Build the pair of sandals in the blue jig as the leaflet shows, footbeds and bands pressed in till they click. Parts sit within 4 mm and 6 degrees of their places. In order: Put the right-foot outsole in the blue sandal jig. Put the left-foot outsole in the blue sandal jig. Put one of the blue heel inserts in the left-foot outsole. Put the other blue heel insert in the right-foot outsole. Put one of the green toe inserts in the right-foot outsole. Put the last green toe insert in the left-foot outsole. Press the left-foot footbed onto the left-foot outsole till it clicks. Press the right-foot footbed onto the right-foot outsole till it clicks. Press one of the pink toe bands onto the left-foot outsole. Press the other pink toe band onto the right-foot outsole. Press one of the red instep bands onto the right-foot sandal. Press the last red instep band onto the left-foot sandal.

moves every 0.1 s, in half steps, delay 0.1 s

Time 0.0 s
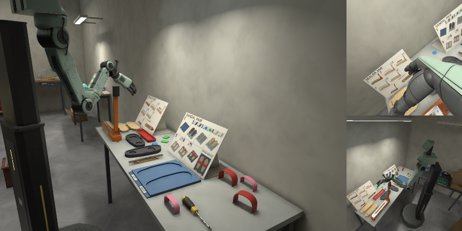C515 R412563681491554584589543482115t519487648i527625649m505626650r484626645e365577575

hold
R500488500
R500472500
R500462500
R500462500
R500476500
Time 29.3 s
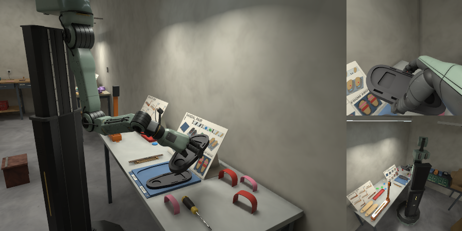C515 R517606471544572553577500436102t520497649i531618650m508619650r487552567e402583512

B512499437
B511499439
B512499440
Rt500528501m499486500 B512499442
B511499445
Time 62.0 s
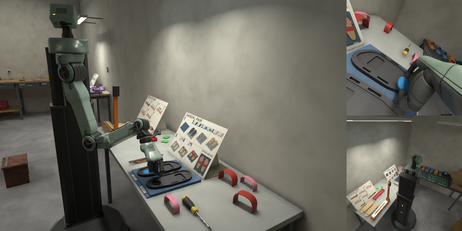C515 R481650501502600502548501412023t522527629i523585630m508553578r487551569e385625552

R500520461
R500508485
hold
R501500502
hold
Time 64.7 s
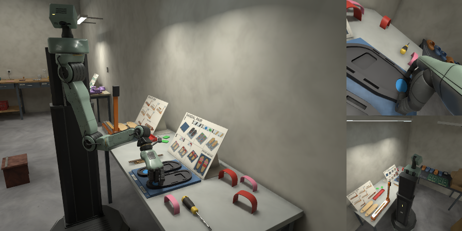C515 R481656494501600499548499413033t520520633i521592634m508552589r487549579e386625550

R496472538t501500501i499501501
R493478566503500497500t501504499i501495498
R491482589506498492500t500505498i501493497
R487484599510494485500
R486488601515490479500
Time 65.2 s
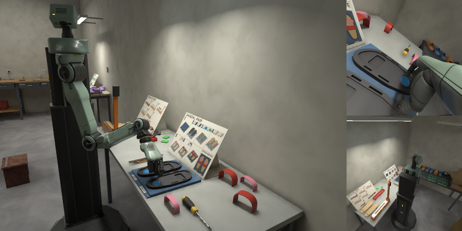C515 R480649508504600501549499413038t521517636i520596638m508552589r487549579e383626554

R486490601517488477500
R486490601518484474500
R486490601520482474500
R486490601520480476500
R488492603521478478500
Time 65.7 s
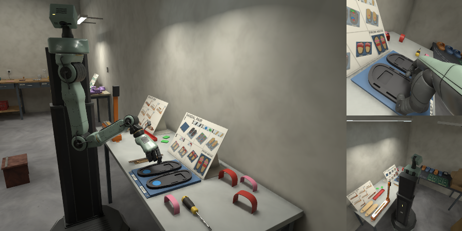C515 R477646536525596516559499419036t520518635i520594637m508552589r487549579e364629560

R490492600520478480500
R490492602517478485500
R491492604512478491500
R497496604507478496500
R505502604504478499500
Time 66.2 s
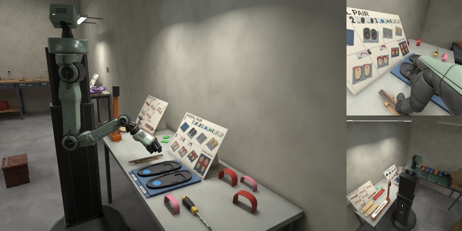C515 R474643565533587535574499433036t520518635i520594637m508552589r487549579e351628560

R512508605502476499500
R515512604502476499500
R518512605501478502500
R520512604499478502500
R520512606493478504500
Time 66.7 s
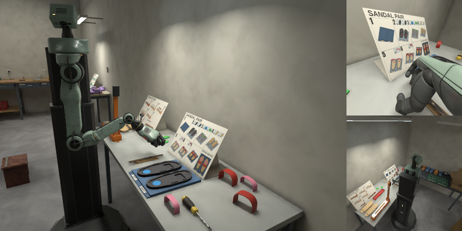C515 R477646597524588542587499451036t520518635i520594637m508552589r487549579e360629560

R520512606486478508500
R521510608478478510500
R521510608474478511500
R519510609473480509500
R519510609473482509500
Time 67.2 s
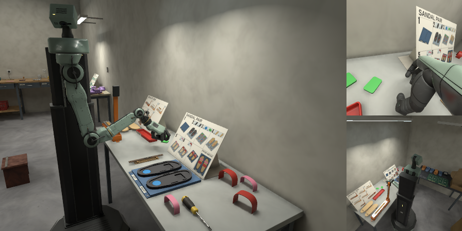C515 R482649624511595530595500468036t520518635i520594637m508552589r487549579e377627570

R518512607473484507500
R518512605473488507500
R515512604477492506500
R514512600482494503500
R514516589490498501500
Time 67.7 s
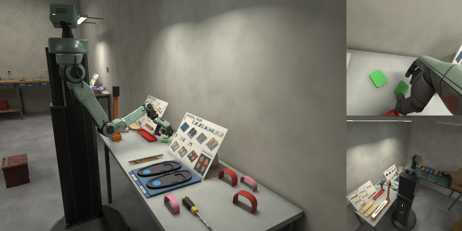C515 R487653652501600505598500480036t520518635i520594637m508552589r487549579e395617593

R510514570496500499500
R506512546
R503506520
hold
hold
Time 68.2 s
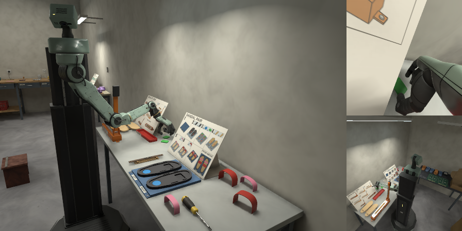C515 R489657669500600499598500481036t520518635i520594637m508552589r487549579e401608606

R500500500
R500506500
R500522500502498501500
R498534499
R499532498
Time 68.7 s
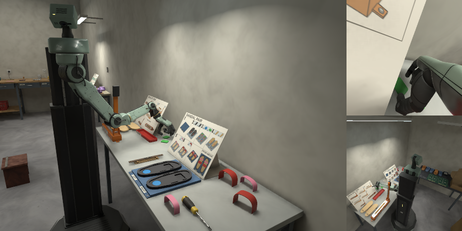C515 R489659669500600500598500482036t520518635i520594637m508552589r487549579e401609606

R500524500
R498514501t501502498i500499498
Rt502505494i501496494
Rt503508494i502492494
Rt502510496i502490497
